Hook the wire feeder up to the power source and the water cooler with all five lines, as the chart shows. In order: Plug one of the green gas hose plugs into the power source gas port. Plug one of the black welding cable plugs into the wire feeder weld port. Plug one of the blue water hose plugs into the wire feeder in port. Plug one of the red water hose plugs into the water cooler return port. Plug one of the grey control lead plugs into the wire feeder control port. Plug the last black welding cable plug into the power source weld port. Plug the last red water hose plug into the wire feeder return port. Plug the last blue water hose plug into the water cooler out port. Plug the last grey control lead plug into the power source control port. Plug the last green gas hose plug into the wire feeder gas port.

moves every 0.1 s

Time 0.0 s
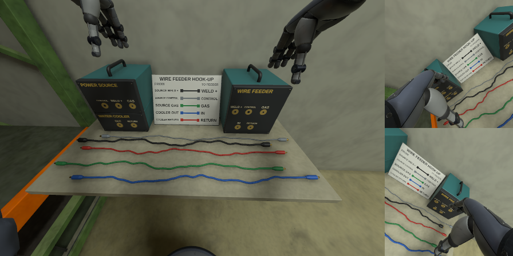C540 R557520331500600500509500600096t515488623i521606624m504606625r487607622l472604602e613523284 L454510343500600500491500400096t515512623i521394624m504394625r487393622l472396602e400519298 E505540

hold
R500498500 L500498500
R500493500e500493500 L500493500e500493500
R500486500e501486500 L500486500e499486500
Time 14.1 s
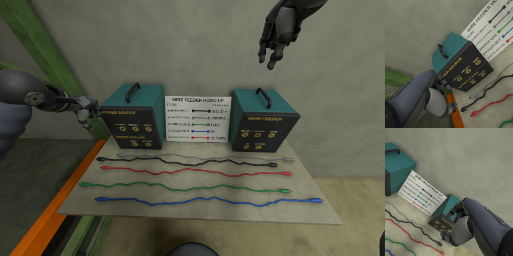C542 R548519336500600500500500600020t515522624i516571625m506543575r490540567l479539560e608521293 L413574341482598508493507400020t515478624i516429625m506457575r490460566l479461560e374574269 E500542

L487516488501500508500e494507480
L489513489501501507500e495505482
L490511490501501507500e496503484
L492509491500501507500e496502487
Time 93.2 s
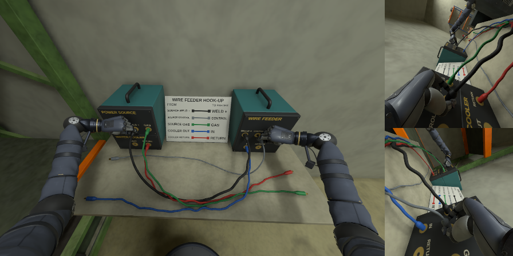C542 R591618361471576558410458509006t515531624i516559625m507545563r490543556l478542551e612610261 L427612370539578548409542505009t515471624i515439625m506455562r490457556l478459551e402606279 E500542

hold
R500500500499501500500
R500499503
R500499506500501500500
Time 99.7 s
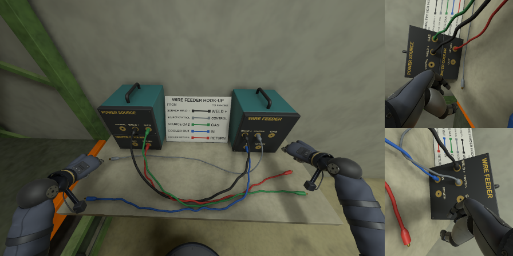C542 R623626343544578545439489579021t516522624i515572625m507543574r490540566l479539559e612615230 L395625325451578539449511415023t515480624i515427626m506457574r490459566l478461559e413626218 E500542

R504518491498514494500 L496520479497482505500e538511487
R504519491498514494500 L496520478497482506500e531506485
R505520492498514494500 L496520478497483506500e521500482
R504519492498514495500 L495520479497483505500e514497482
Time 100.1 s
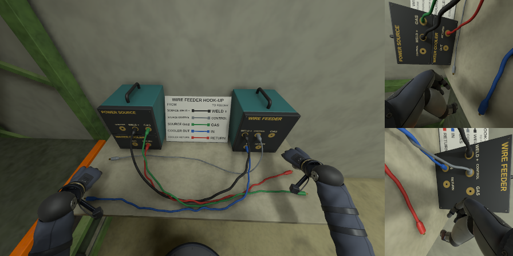C542 R625635339559574532457495590021t516522624i515572625m507543574r490540566l479539559e601622228 L392634314437575520474504404023t515480624i515427626m506457574r490459566l478461559e427629211 E500542

R503516492498513495500 L495518482498484505500e512498486
R503514494498511496500 L496516485498486504500e510499490
R503510496499507497500 L498511489498490503500e506499494
R502506497499504498500 L499506493499494502500e502499496
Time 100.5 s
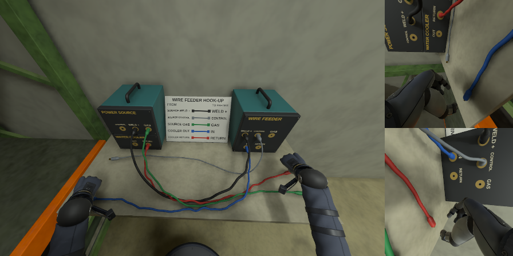C542 R627641335567571520472499596021t516522624i515572625m507543574r490540566l479539559e593627228 L390641307430571505494500400023t515480624i515427626m506457574r490459566l478461559e431628206 E500542

R500503498499503499500 L500503496
hold
hold
hold
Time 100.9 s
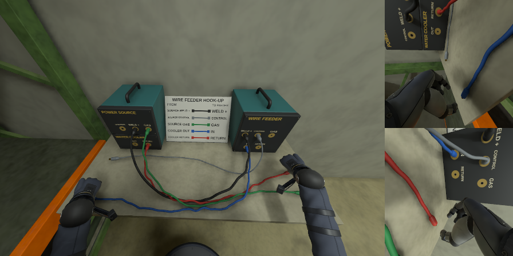C542 R627641335568571517475500597021t516522624i515572625m507543574r490540566l479539559e591628229 L390641306430571503496500400023t515480624i515427626m506457574r490459566l478461559e431628205 E500542

hold
R501504500t500502500i500498500 L499504500t500498500i500503499e497498498
R501509501t500508499i501492499m500500499r500500498l500500499 L499510499t500491499i501511498m500500499r500500498l501500499e493496496
R501515501501499500500t500503500i500497500m500500501r500500499l500499500 L499515499t500498500i500503500m500500501r500501500l501500500e489495493
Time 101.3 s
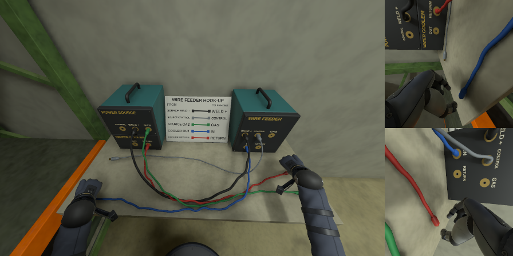C542 R628644335568571518475500597015t516526624i516567625m507543573r490540565l479539559e591628229 L390644306430571503496500400015t515475624i515433624m506457573r490459565l479461559e430627204 E500542

R501518501t500508498i501492498m500500499r500501498l500500499 L499518500t500490498i501510498m500500499r500500498l500500499e488494493
R501518500t499497501i499504501m500500501r500500501l500500501 L499518499t500502501i500496501m500499501r500500501l500500501e492495495
R500515500 L500515500e493496496
R500511500i499505501 L500511500i499494501e495498498
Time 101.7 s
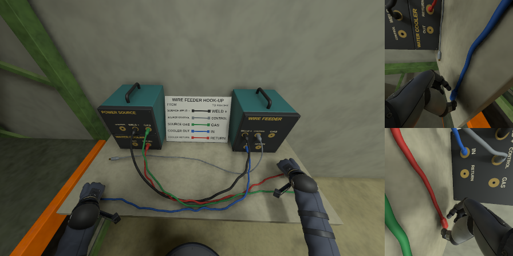C542 R628651335568571519474500597016t515526624i515569626m507543574r490540566l479539559e589629227 L390651306429571503496500400015t515474624i516432625m506456574r490460566l479461559e425625202 E500542

R500506500 L500507500e499499499
R500503500t500499500
L500501500
hold
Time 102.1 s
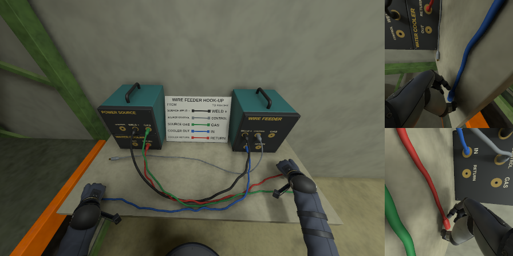C542 R628653335568571519474500597018t515524624i515570625m507543574r490540566l479539559e588629227 L390653306430571503496500400018t515476625i515430625m506456574r490460566l479461560e425625201 E500542

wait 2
Rt500506500i500495500 Lt500494500i500504500
R499500500
Ri500495500 L500499500t500494500i500504500
Rt500505500i500494500 Lt500495500i500504500
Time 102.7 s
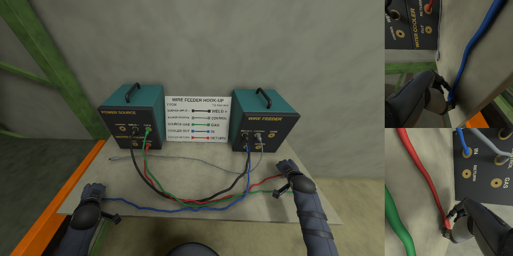C542 R628653335568571519474500597011t515529624i515565626m507543574r490540566l479539559e588629227 L390653306430571503496500400011t515471625i515433625m506456574r490460566l479461560e425625201 E500542

Rt500504500i500495500 Lt500495500i500504500
Rt500505500i500494500 Lt500495500i500504500
Rt500501499i500498499 Lt500495500i501505500
Rt501512496i502487496m500500498r500500499l500500499 Lt500494498i501505499
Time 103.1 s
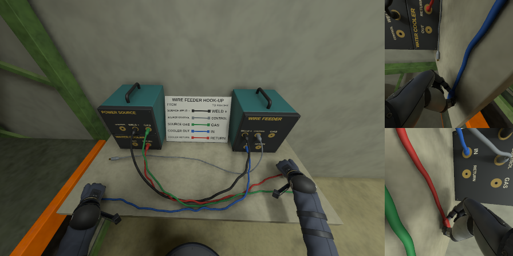C542 R628653335568571519474500597006t515532625i515562626m507543574r490540566l479539559e588629227 L390653306430571503496500400005t515467625i515437626m506456574r490460566l479461560e425625201 E500542

Rt502523491i504477490m500500497r500500497l501500497 Lt501483493i502516494m500500497r500500497l500500498
Rt504531487i506471486m500500497 Lt503473488i504526488
R500498500499499500500t504530487m500500497r500500497 L501498499499500500500t503470486i505529486m500500497r500500497l501500497
R499495499498498500500m500500497r500500497l501500498 L501495499499501500500m500500497r500500497
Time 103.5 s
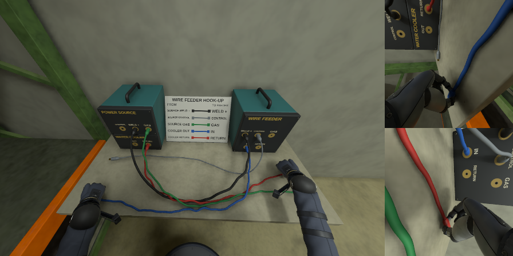C542 R628653335568571519474500596003t515533624i516560625m507544571r490540563l479539557e589629227 L389652306429571503496500400002t515464624i520438625m506456572r490460564l478461558e425625201 E500542

R498491500498497500500m500500497l500500498 L503491500498503500500t505472487m500500497r500500497l501499498
R497487500496494500500i506471486m500500497r500500497l500500498 L504485502497504500500t508472488m500500497r500500497l500500498
R495483501495492500500m500500497r500500497l500500498 L506481506496507499500t509472488m500500497r500500497l500500498
R493483501494490500500 L507480511495510499500
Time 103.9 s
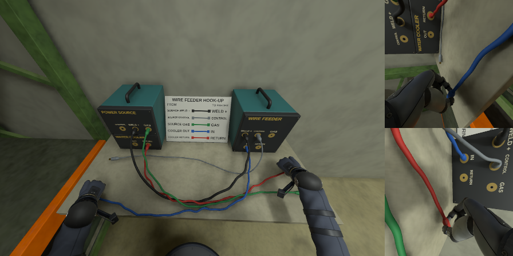C542 R626647335567572520465506594003t515534624i516560625m507544567r490540560l479539554e595626227 L392646307430571505489495401002t513464624i518438625m507456568r490460560l479460555e419623203 E500542

R491485502494488500500m500500497r500501498l500501498 L508482516494512499500t509471487i503528487m500500497r500499497l500499498
R490488503495487499500 L509485521494514499500
R489491504495486500500 L510487524493516499500m500500497r500499498l500499498
R488493504495486500500m500501498r499501499l500501499 L510488525493516499500
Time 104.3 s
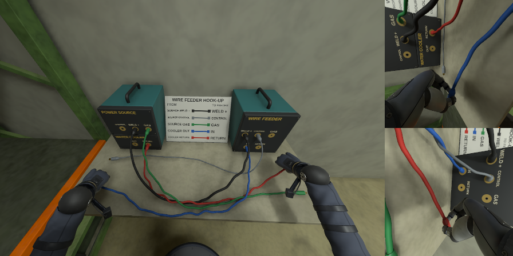C542 R622642337563573526450513586003t515534624i516560625m507544565r491541558l479540552e606620229 L395640314432572511471487405003t518465624i515439625m507456565r490459558l478459553e406621213 E500542

R488493504496486500500 L509489525493516499500t502471487i505527488m500499498r500499499l500499498
R488493504496486500500 L509489525494516498500
R488494504496486500500r500501499l500501499 L509491524496517497500
R489495504498486502500 L507495521498517496500t500471486i505528487r499499499
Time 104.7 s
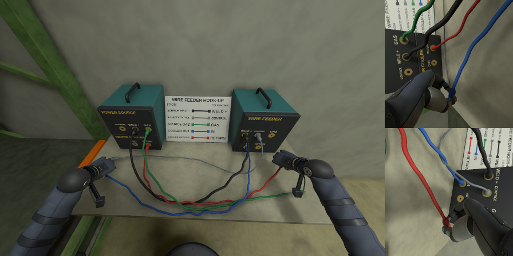C542 R616639339556575535431519570004t515534624i516560625m507545563r490541557l478541551e613614231 L400635327438575522445479419003t520465624i516439625m507455563r490458557l478458551e395616226 E500542

R489496504500487504500 L506499519500516495500
R490498503501488505500 L506502517503515494500
R491501503502488506500e504496499 L505504516505515493500
R492503503504488508500 L504505515505516492500t499472487r500499500
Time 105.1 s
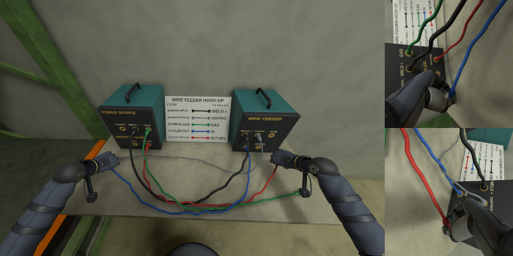C542 R611639341543578546418513555004t515534624i516560625m507545563r490542556l478542551e617611231 L404636336452579538426486434003t519464624i515438625m507455562r490457556l478458551e389612230 E500542

R492503503504489509500 L504505515505516492500
R492502503504489509500 L504506515505516492500
R492502503505489509500 L505506516505515491500e494495508
R492503503505489509500 L504506516505515491500e497498511
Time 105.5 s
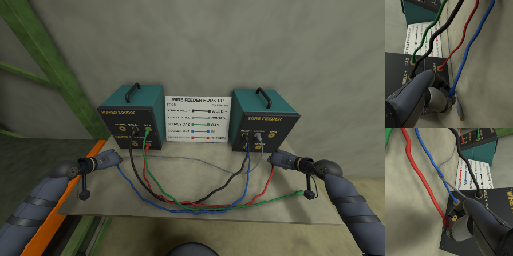C542 R607640343524579557409498540004t515534624i516560625m507545563r490542556l478542551e617610231 L407638343473580553412500453003t519464624i515438625m507455562r490457556l478458551e385608232 E500542

R492503504504489509500 L504506516505515492500
R492503505504489509500 L504506516506515492500
R492503505504489509500 L504506516505515491500
R494503507504490510500 L504505516504515491500
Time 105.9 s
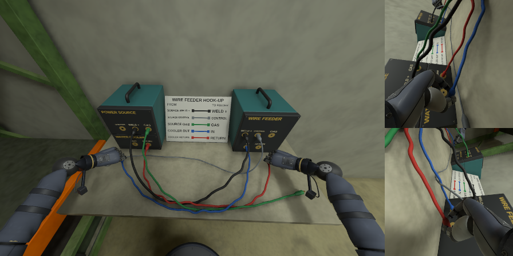C542 R603641345505577564405485526004t515534624i516560625m507545563r490542556l478542551e615612234 L409641350493578562405513472003t519464624i515438625m507455562r490457556l478458551e386609239 E500542

R495503509503491511500 L504503515504514489500
R496502511502491511500 L505503514504513488500t498472487
R496502512502492511500 L505503513503511488500
R497502511502493510500 L504502512502510489500
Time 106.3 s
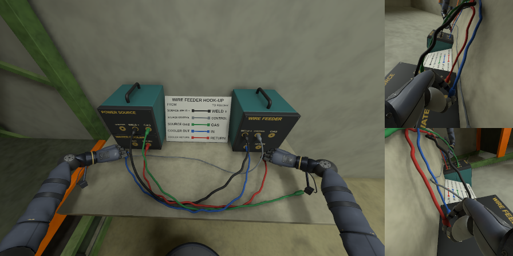C542 R599642350481572567407466510004t515534624i516560625m507545563r490542556l478542551e612615244 L412642357522573565406533495003t518464624i515438625m507455562r490457556l478458551e392612251 E500542

R497501508502495507500 L503501509502508492500
R499500505501497505500 L502501506501505495500
R499500502500498503500 L501501503500503497500
Li506530486
